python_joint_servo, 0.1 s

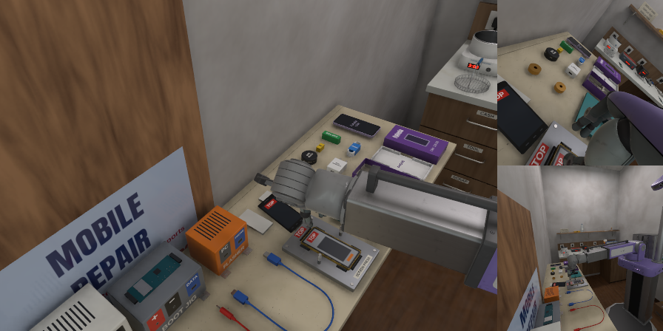R joints 6 87 161 -38 -94 99, 672 -183 969, -1 -2 -100, -27 -96 2, 31, tips 15 25 122, 24 71 124, 6 71 123, -9 31 78, -19 32 70. Torso joints 695. Base. Camera 539 393 1618, 35 -68 -65, -91 -42 -5
arm.servo_j([0.106, 1.527, 0.161, -0.661, -1.636, 1.728])
arm.gripper.move(0.031)
arm.move_thumb(0.015, 0.025, 0.122)
arm.move_index(0.024, 0.071, 0.124)
arm.move_middle(0.006, 0.071, 0.123)
arm.move_ring(-0.009, 0.031, 0.078)
arm.move_little(-0.019, 0.032, 0.070)
torso.move(0.695)
base.move(0.000, 0.000, 0.000)

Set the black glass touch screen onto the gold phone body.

arm.servo_j([0.118, 1.527, 0.197, -0.673, -1.644, 1.736])
arm.gripper.move(0.051)
arm.move_thumb(0.015, 0.013, 0.122)
arm.move_index(0.024, 0.082, 0.123)
arm.move_middle(0.006, 0.083, 0.123)
arm.move_little(-0.018, 0.032, 0.071)
